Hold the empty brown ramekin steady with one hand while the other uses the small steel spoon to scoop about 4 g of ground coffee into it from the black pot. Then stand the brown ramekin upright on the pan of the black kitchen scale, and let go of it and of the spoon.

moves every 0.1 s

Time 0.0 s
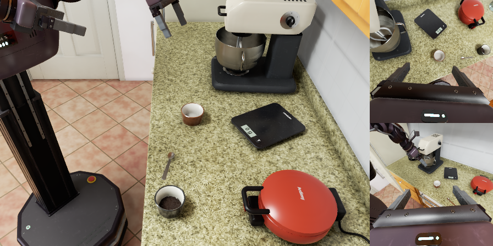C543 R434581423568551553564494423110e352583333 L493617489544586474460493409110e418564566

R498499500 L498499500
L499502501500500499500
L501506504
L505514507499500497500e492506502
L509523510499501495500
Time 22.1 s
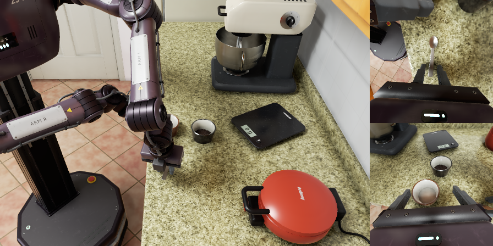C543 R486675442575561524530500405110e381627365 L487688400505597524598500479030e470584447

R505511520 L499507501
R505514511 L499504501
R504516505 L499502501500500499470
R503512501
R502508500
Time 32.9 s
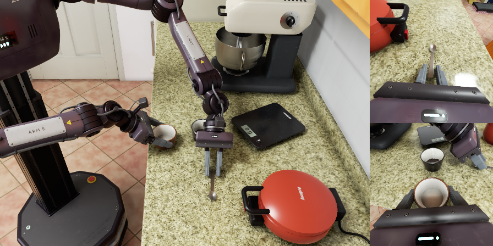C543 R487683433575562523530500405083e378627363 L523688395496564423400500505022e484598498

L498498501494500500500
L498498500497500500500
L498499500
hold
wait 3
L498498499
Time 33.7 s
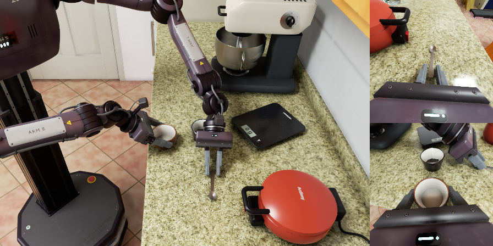C543 R487683433575562523530500405083e378627363 L523688396496560420400500505022e483600500

L497498498
hold
L498499500
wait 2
L499500500
L499501500
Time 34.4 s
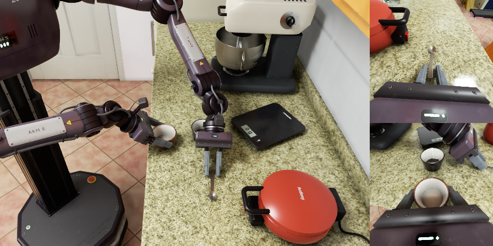C543 R487683433575562523530500405083e378627363 L522688395496560420400500505022e483600499

L498501500500501500500
L499501501
hold
hold
hold
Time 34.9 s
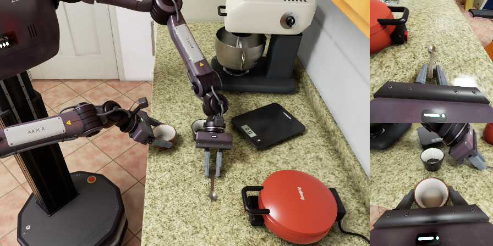C543 R487683433575562523530500405083e378627363 L522688395495560420400500506022e483600499

L499500501500500500478
hold
hold
hold
hold
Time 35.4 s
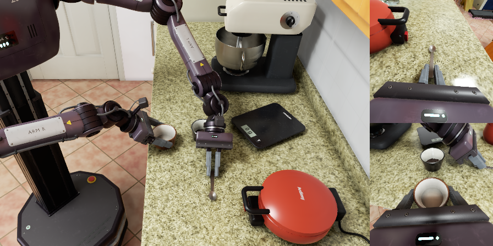C543 R487683433575562523530500405083e378627363 L522688395495560420400500506013e483601499

hold
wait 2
L498499501501500500500
L498496501
L498489504502500500500
L498481509504500499500
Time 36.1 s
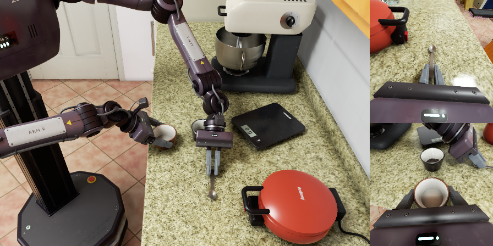C543 R487683433575562523530500405083e378627363 L522687396495561421400500506011e483599500

L497475518506500499500
L496472527509501500500
L495472533513501500500
L495474538515501499500
L495476542516502499500
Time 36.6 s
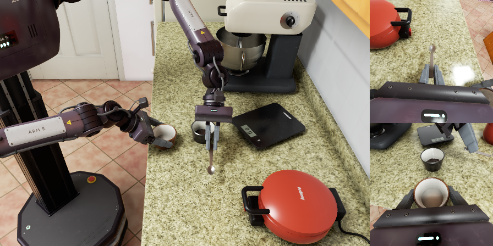C543 R487683433575562523530500405083e378627363 L521673412496575434400500506011e483584513

L495478545517502499500
L495479546517501499500
L496480546518501499500
L496482546518501499500
L496485545517501499500
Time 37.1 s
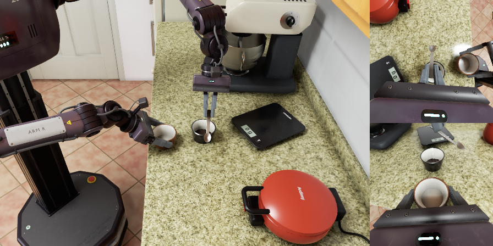C543 R487683433575562523530500405083e378627363 L520662437497592461400501509011e480574523

L495490542516501499500
L496495536514501499500e499490499
L497499527511501500500
L498501517507500500500
L498502509504500499500
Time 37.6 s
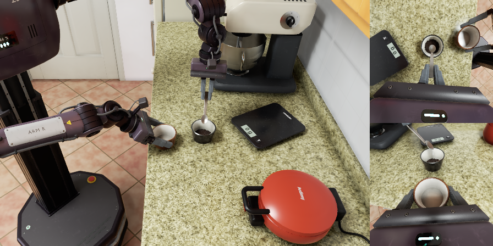C543 R487683433575562523530500405083e378628363 L519660454498598483400500510011e478570525

hold
L498499501
hold
hold
L498502498502500500500
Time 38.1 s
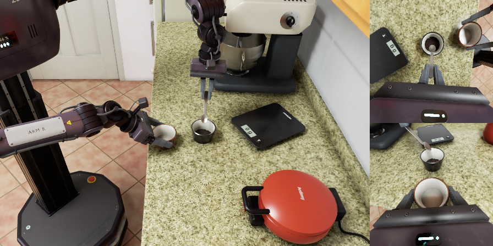C543 R487683433575562523530500405083e378627363 L519660455499599484401500510011e478570525

L498507497506500500500
L498512494511500499500
L498515491515500499500
L498515491515500499500
L497514493511500499500
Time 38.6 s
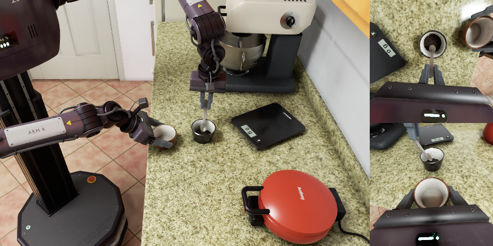C543 R487683433575562523530500405083e378627363 L518668451499600507401499510011e484569507

L497511496504500499500
L498508499496500500500
L498507500489500501500
L498507499485500501500
L498506497485500501500
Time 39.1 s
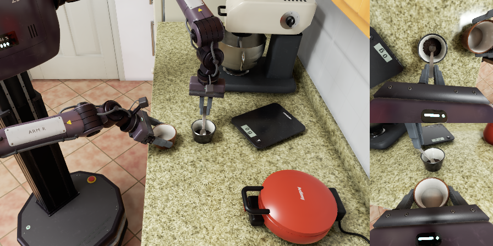C543 R487683433575562523530500405083e378628363 L518673450499600495401499510011e483572511

L498505494488500501500
L498503493492500500500
L498501494494501500500
L498500499493500501500
L499500503490500501500
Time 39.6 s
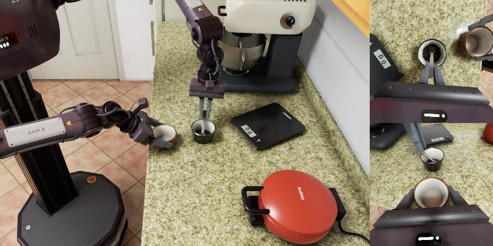C543 R487683433575562523530500405083e378627363 L518675448497597477401499511011e481575519

L499500506486500501500
L498499506483500502500
L498498505482500502500
L499498504482500501500
L499499504481500501500
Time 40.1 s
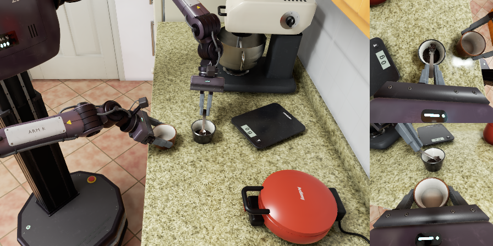C543 R487683433575562523530500405083e378627363 L518675451494584447401500511011e474580534

L499499503482500501500
L498497504484500501500
L495494504486500502500
L484493502491500501500
L473493500
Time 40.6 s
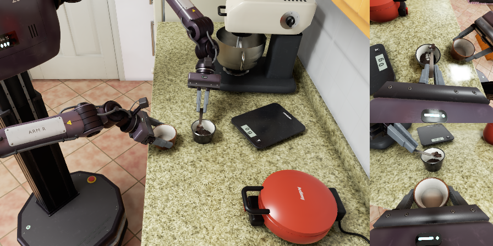C543 R487683433575562523530500405083e378627363 L514674453492569428401500511011e467583543

L466494498
L462496497501500500500
L460498497
L461498497502500501500
L467497498505499502500
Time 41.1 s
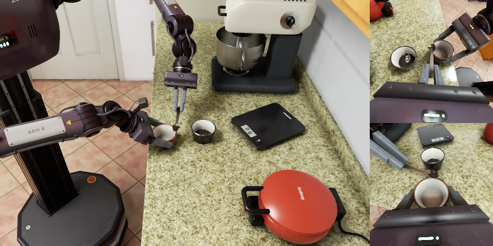C543 R487683433575562523530500405083e378627363 L494672451492571430401499510011e459583551

L475496498507498504500
L484494497511497507500
L491494496514496509500
L494494496515496509500
L495494496515496509500
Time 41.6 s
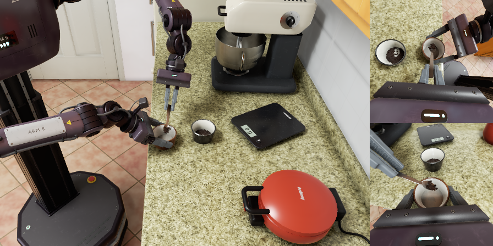C543 R487683433575562523530500405083e378627363 L487669450485584448401483501011e462582548

L495494495515495509500
Re500500501 L495493495515495509500e526491471
L496494495515496509500
L497495494514496509500
L497496495511497507500
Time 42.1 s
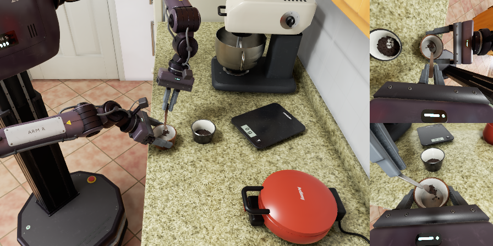C543 R487683433575562523530500405083e378628363 L486667447473592470406468486011e474578533

L497497497508498504500
L497498499504499502500
hold
hold
hold
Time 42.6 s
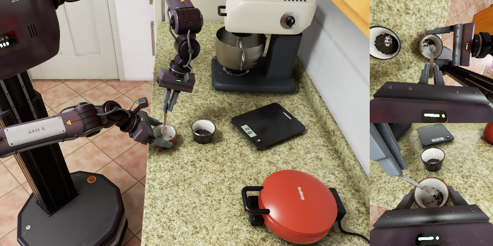C543 R487683433575562523530500405083e378628363 L486666446471592475407466483011e477577529

hold
hold
hold
L499500500
hold
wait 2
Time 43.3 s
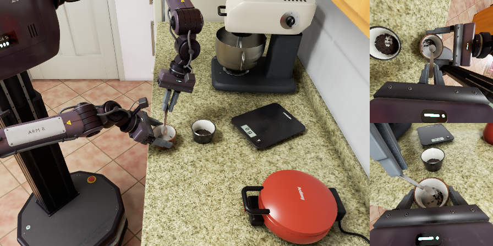C543 R487683433575562523530500405083e378628363 L486667446471592475407466484011e477577529

L500494500501498498500
L502488501502496495500
L509486502503494492500
L518488503504493490500
L526492502505492489500
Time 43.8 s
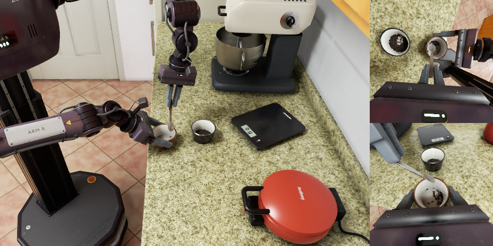C543 R487683433575562523530500405083e378628363 L489662447481595476406476476011e476576530

L531497502505492489500
L533499501505492489500
L532500501505492490500
L526500502504491491500
L519499502503489493500
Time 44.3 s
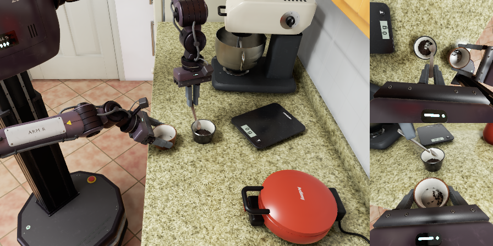C543 R487683433575562523530500405083e378628363 L508662448505599485409498458011e479575525

L507499502503486497500e504496491
L496498502503484501500e504496490
L491498502503483503500e503496493
L490498502502483504500
L491498501502483504500
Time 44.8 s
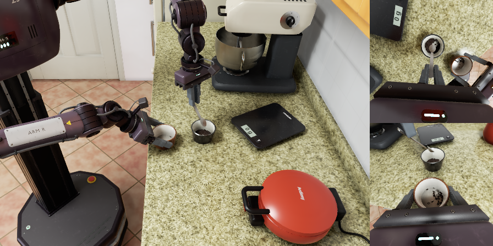C543 R487683433575562523530500405083e378628363 L508661449507599492426500433011e480573522

L492499501503484504500
L496503499505488506500
L500507498507492509500
L504512496509496511500e511496460
L506514495509499512500
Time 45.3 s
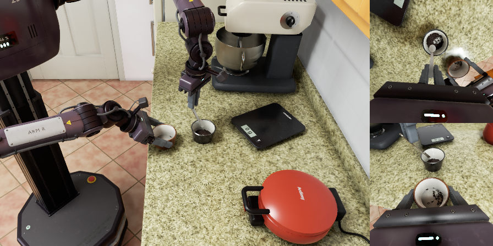C543 R487683433575562523530500405083e378628363 L508664449496600502441499419011e484572509

L505513495507500510500
L502511497504500505500
L499508499499500498500
L497507500494500492500
L496507500491500488500
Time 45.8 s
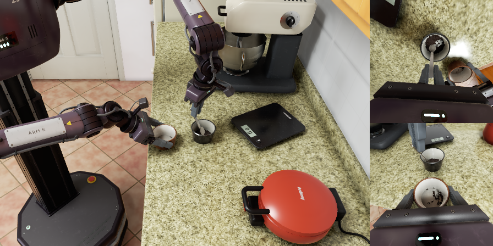C543 R487683433575562523530500405083e378628363 L510671447489599507441500419011e485574503

L497506499490500486500
L499506496490500486500
L500506494491500488500
L501504494494500492500
L502502496497500495500
